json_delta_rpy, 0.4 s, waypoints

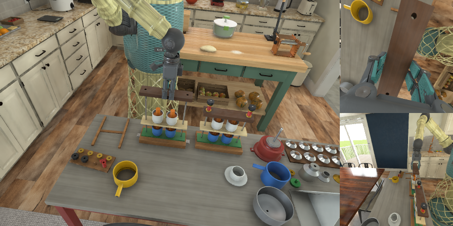R 636 -23 1163, 0 0 -100, -95 31 0, 58. Camera 1343 -193 1674, -73 19 -66, 19 98 7

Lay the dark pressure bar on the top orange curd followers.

{"arm": {"position": {"x": -6.0, "y": 2.0, "z": -15.6}, "rotation": {"roll": 0.0, "pitch": 0.3, "yaw": 0.1}, "grip": 0.43}}
